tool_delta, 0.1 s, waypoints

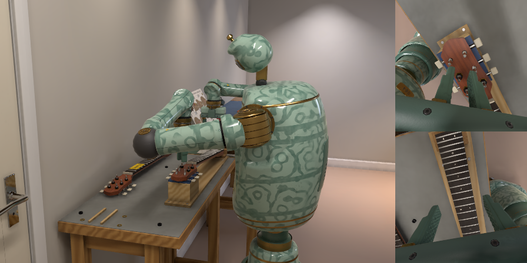R 77 444 1964, 0 100 0, 96 0 -27, 70. L -54 436 1502, -1 100 -1, -52 0 85, 22. Base. Camera 606, 0 22 98, 100 -1 0

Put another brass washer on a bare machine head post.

R499500500500500500500 L608487534500500425503 B500500500
